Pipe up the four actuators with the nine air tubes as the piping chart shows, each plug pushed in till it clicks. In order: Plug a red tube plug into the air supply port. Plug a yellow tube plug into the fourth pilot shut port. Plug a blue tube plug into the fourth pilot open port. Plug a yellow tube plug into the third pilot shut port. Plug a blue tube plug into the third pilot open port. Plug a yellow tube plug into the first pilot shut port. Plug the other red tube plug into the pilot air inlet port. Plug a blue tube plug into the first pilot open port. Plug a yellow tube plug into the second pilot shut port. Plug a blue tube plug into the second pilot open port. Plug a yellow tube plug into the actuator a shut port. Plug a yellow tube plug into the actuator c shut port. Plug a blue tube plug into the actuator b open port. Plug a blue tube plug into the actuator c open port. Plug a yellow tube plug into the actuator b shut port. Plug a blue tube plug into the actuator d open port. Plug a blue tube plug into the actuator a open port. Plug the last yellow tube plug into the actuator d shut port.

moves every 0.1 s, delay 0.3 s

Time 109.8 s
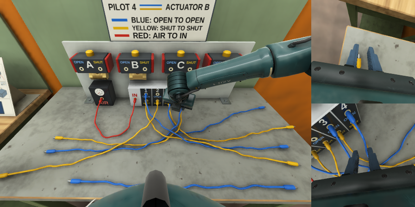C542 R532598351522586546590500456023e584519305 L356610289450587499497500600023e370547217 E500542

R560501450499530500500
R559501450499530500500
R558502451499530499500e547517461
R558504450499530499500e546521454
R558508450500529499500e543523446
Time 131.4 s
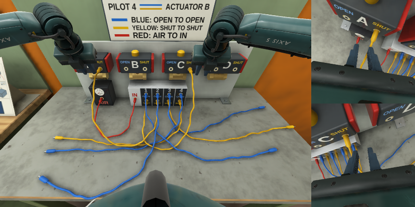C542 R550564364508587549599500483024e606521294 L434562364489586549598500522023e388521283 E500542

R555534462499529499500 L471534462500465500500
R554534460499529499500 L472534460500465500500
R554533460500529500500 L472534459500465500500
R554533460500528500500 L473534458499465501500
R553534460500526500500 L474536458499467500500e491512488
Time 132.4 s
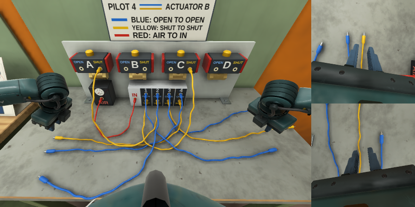C542 R607599323546587519537500407024e633537260 L405598323451587506512500599023e377534270 E500542

R508506495500501500500 L496508493
L499503498
R500501500
hold
hold
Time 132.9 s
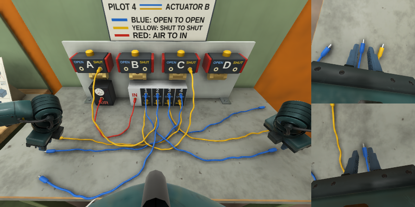C542 R620609314548587512525500403024e636541249 L398609312451587497493500600023e374538264 E500542

hold
R500505500 L499504501
R500511500500501500500 L498510501500499500500
R500517500 L498517501
R500520500500501500500 L498520501
R500520500 L498520501
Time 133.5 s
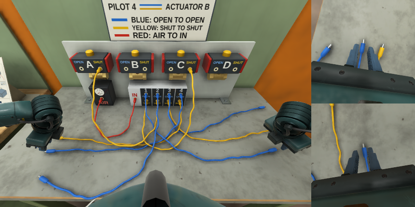C542 R620610314549587512525500403024e636541250 L398610312451587497493500600023e374538264 E500542

R500517500 L499518500500500500500
R500513500e499500506 L500513500
R500509500500500500477e499498505 L500509500500500500477
R500504500 L500505500
R500502500
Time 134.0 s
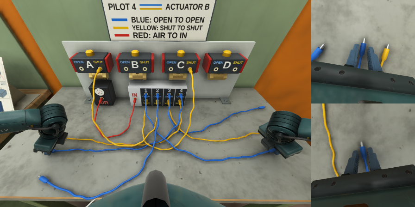C542 R620620314549586511523500403024e635542253 L397620312450587496492500600023e375541267 E500542

hold
hold
hold
R500497500 L500497497
R499490500 L501490498
R496478502500498500500 L503478502500502500500
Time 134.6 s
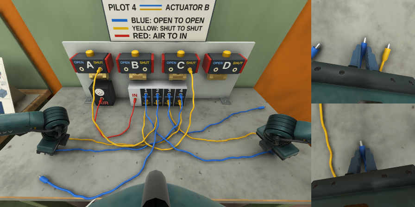C542 R620622314549586511523500403013e635542255 L397622313450587497492499600013e375542268 E500542

R491469504500496500500 L508469505500505500500
R480463509500492500500 L516461511500512500500
R468461514500487500500 L526456518499519500500e506483510
R455463520500481500500e494488525 L536455524499527500500e511479517
R445467524499477500500 L544456528500532500500
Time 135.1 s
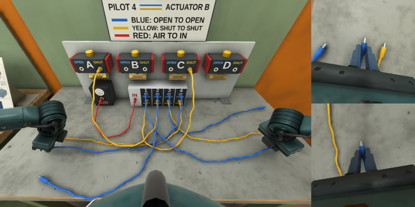C542 R618614315548587513526500403013e635541253 L398614313450587498495500600013e375540266 E500542

R440469526500475500500 L548458530500534500500
R438472526500475500500 L550459531500535500500
R437471526500474500500 L551460531500536500500
R436470526500474500500e472480540 L551464531500536500500
R436471526500474501500e470479536 L551470530499536499500
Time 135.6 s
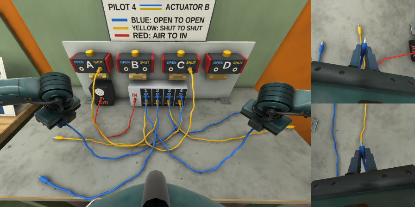C542 R594595325541587529558500418013e631534266 L418590326455587522544500590013e380530275 E500542

R436471526500474501500e468480533 L552474529499536499500
R435472526500474501500 L553478530500535499500
R436473525500474501500 L552482530500532500500
R436475525500476501500 L547487532500526500500e526493520
R437477526501478501500 L540491534500519499500e526495519
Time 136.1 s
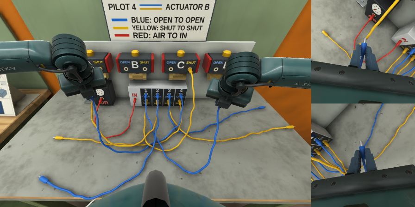C542 R560579339523587544589499455013e615524287 L446571342479587545590500543013e390521285 E500542

R444484528501483500500 L527496534500511499500
R454490531501488500500 L516501531501505500500
R468497531500493501500 L507504523
R481501529 L502504516
R493504523 L499503508
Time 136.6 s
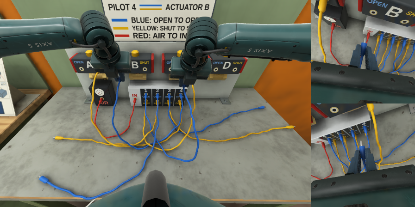C542 R526567353503587550600499494013e595518301 L469565360499587549600500502013e404518296 E500542

R499504516
R502503508 L499500500
hold
hold
hold
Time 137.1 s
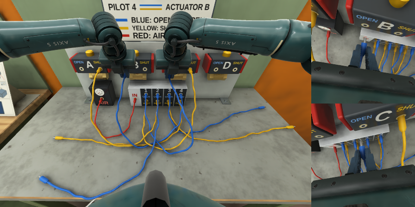C542 R516567366499587550600500501013e583520306 L470566367500586550600500500013e408519298 E500542

hold
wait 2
R500498494 L498500506
R500497488 L496500511
R500497488 L497500513
R500498492 L498500513
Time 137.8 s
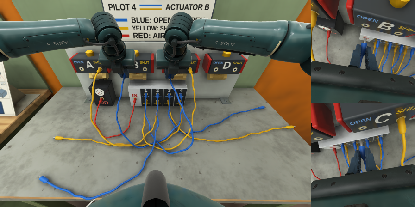C542 R517567367500587550600500500013e583520306 L470566367499586550600500501013e408519298 E500542

R500500499 L499500512
R500502506 L500500510
R499503511 L501500507
R500503512 L500500506
hold
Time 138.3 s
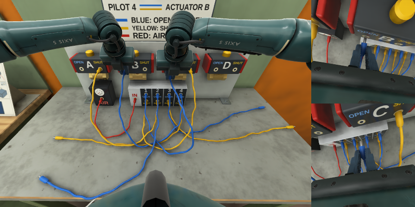C542 R517566363500587550600500500013e585519305 L469566374499586550600500501013e410520300 E500542

R500501503
R500500501501500500500
hold
hold
hold
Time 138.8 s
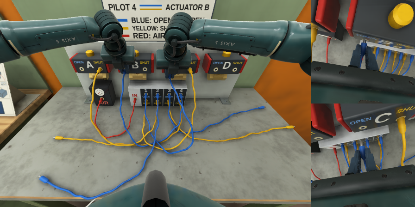C542 R517567367500587550600500500013e583520306 L469566375499587550600500501013e411521301 E500542

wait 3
R503501506 L500500507
R506501511 L500500512
R507501513 L500500513
R505500514 L500500514
R503501513 L500500511
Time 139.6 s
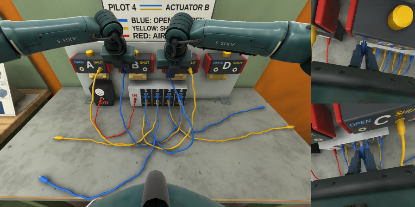C542 R518567368500586551600500501013e584520306 L469566376499587549600500501013e411521301 E500542

R501502511 L500500510
R500502510 L500500505
R500502508 L500500500
R500501505 L500500499
hold
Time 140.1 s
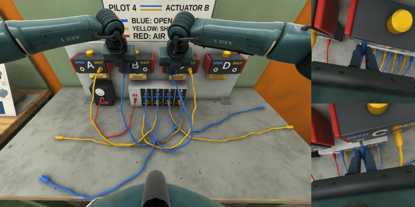C542 R519566374500586551600500500013e583522307 L469566378499587548600501501013e413521303 E500542

hold
hold
R500501502 L500500500500500499510
R500501504 L500499500
L500495498
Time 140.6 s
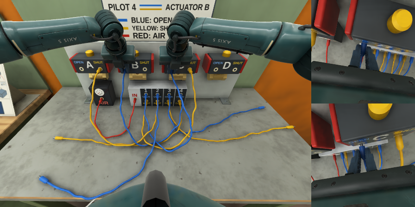C542 R519566375500586550600500501013e582522307 L469566377499586550600500501013e412521301 E500542

R500501503500500500500 L499491494
L493489486499496500500
L486489479499491500500
L474492473500484500500
L463499470500477501500
